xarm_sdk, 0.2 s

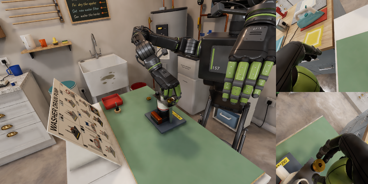R 460 -128 160, 1 0 -100, 11 99 0, 30, tips 15 24 124, 24 70 126, 5 69 125, -10 42 58, -22 40 53. L 526 94 305, 0 0 -100, -100 0 0, 96, tips 15 12 123, 21 -106 124, 4 -106 125, -13 -107 122, -28 -104 102. Base. Camera 911 131 496, -62 -61 -49, -64 76 -12
right.set_servo_cartesian([460.2, -127.5, 159.8, 179.9, 0.5, 173.6])
right.set_gripper_position(265)
right.move_thumb(14.7, 24.4, 123.8)
right.move_index(23.8, 70.0, 125.6)
right.move_middle(5.5, 68.8, 125.0)
right.move_ring(-9.8, 42.3, 58.4)
right.move_little(-22.1, 40.5, 53.1)
left.set_servo_cartesian([525.9, 93.8, 304.9, 179.9, 0.1, -90.0])
left.set_gripper_position(850)
left.move_thumb(15.0, 12.0, 123.1)
left.move_index(21.1, -105.6, 124.2)
left.move_middle(4.0, -106.2, 125.3)
left.move_ring(-12.6, -106.9, 121.5)
left.move_little(-28.2, -104.4, 102.2)
base.move(0.0, 0.0, 0.0)

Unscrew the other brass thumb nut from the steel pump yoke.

right.set_servo_cartesian([458.9, -126.0, 160.5, 179.0, 0.0, 150.8])
right.set_gripper_position(263)
right.move_thumb(14.9, 24.4, 123.8)
right.move_index(23.8, 70.0, 124.9)
right.move_middle(6.5, 68.7, 125.0)
right.move_ring(-9.8, 39.3, 62.4)
right.move_little(-21.0, 39.6, 56.9)
left.set_servo_cartesian([526.2, 94.1, 304.5, 179.9, 0.1, -90.0])
base.move(-0.1, 0.1, 0.0)
